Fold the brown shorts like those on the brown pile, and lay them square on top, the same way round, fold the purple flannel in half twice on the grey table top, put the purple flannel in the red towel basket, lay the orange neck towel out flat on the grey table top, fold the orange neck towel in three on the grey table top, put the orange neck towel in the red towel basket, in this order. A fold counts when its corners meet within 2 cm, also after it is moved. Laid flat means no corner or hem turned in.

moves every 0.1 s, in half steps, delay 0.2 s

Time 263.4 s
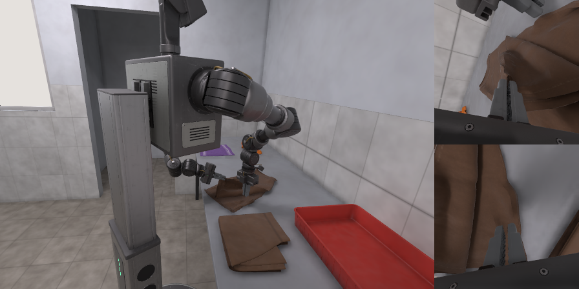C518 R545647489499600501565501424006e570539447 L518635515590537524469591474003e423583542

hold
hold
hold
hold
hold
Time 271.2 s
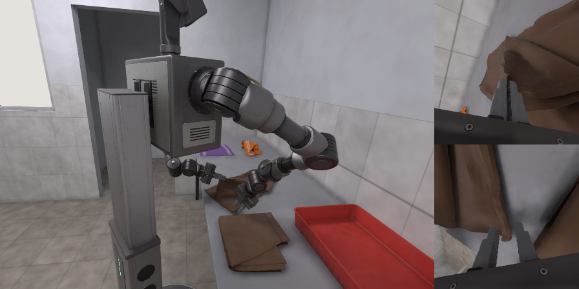C518 R533653468469588535558547433025e588554406 L518635514590537524469591474003e423582542

R493516507
R497510505
hold
hold
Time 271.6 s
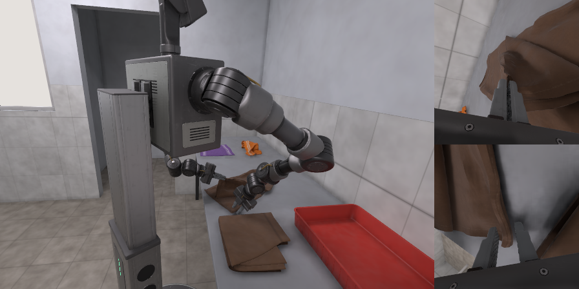C518 R531657470469588535558547433025e586557408 L518635515590537524469591474003e423583542

hold
R498502502500500500493
R497502505500500500487
hold
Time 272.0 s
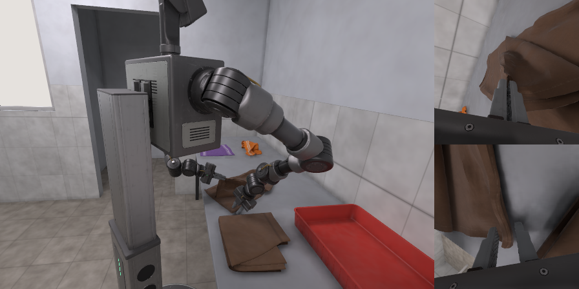C518 R531657470469588535558547433025e585557408 L518635514590537524469591474003e423582542

R497502505500500500489
R498500502
R496500503500500500495
hold
